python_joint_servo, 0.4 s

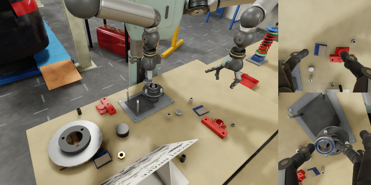R joints 106 13 -106 138 -71 2 34, 294 -46 177, 0 -1 -100, -100 2 0, 40, tips 0 -30 145, 23 78 145, 0 28 146, -23 78 145. L joints 128 69 -133 134 -77 4 -6, 372 344 191, 0 2 -100, 91 41 1, 68, tips 0 44 145, 23 -102 129, 0 -42 147, -23 -103 129. Torso joints 798. Base. Camera 968 -192 707, -73 11 -67, 14 99 1
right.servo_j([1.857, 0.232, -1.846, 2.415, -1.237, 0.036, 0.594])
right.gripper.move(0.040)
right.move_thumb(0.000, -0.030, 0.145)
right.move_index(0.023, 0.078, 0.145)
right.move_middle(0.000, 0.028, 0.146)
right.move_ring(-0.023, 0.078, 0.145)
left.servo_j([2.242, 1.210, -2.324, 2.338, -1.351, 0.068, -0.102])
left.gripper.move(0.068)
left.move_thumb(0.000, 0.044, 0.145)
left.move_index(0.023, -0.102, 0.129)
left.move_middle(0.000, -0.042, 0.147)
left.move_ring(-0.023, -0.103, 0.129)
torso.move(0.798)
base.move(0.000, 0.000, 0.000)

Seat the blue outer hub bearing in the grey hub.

right.servo_j([1.823, 0.070, -1.830, 2.368, -1.232, 0.006, 0.521])
right.gripper.move(0.025)
right.move_thumb(0.000, -0.014, 0.141)
right.move_middle(0.000, 0.006, 0.140)
left.servo_j([2.240, 1.206, -2.324, 2.339, -1.349, 0.069, -0.099])
left.gripper.move(0.067)
left.move_middle(0.000, -0.041, 0.147)
left.move_ring(-0.023, -0.102, 0.129)
